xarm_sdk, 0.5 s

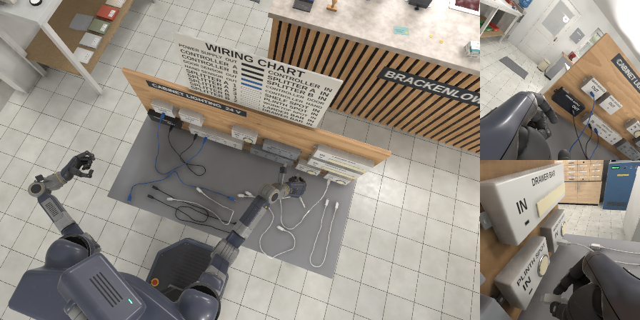R 667 -418 77, 64 1 -77, 1 -100 0, 1, tips 12 35 125, 16 57 126, 6 45 63, -10 43 56, -22 42 51. L 400 443 180, 33 -93 -14, -94 -34 0, 25, tips 16 -19 107, 17 -74 108, 6 -44 74, -10 -40 66, -21 -39 60. Base. Camera 250 -273 1402, 30 10 -95, 33 -94 0
right.set_servo_cartesian([667.1, -418.1, 76.5, -180.0, -40.0, 0.7])
right.set_gripper_position(11)
right.move_thumb(12.2, 35.0, 124.5)
right.move_index(15.7, 57.2, 126.1)
right.move_middle(6.4, 45.4, 62.5)
right.move_ring(-10.4, 42.7, 55.8)
right.move_little(-21.8, 41.8, 50.5)
left.set_servo_cartesian([399.9, 442.9, 179.8, -179.8, -82.0, -70.5])
left.set_gripper_position(219)
left.move_thumb(16.1, -19.1, 106.6)
left.move_index(16.7, -74.0, 107.8)
left.move_middle(6.4, -43.7, 74.4)
left.move_ring(-9.9, -40.1, 66.4)
left.move_little(-21.3, -39.1, 59.7)
base.move(0.0, 0.0, 0.0)

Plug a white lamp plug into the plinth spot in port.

right.set_servo_cartesian([677.9, -418.9, 75.3, -180.1, -40.1, 0.7])
right.set_gripper_position(5)
right.move_thumb(15.9, 50.3, 119.8)
right.move_index(18.0, 41.6, 120.2)
right.move_middle(6.3, 44.6, 63.0)
right.move_ring(-10.7, 43.0, 55.7)
right.move_little(-21.3, 41.8, 50.4)
left.set_servo_cartesian([399.7, 442.8, 180.0, -179.6, -81.9, -70.7])
left.move_thumb(16.0, -19.1, 106.6)
left.move_index(16.7, -74.1, 107.9)
left.move_middle(6.4, -43.7, 74.5)
left.move_ring(-9.8, -40.2, 65.9)
left.move_little(-21.4, -39.2, 58.9)
base.move(0.2, -0.1, 0.0)
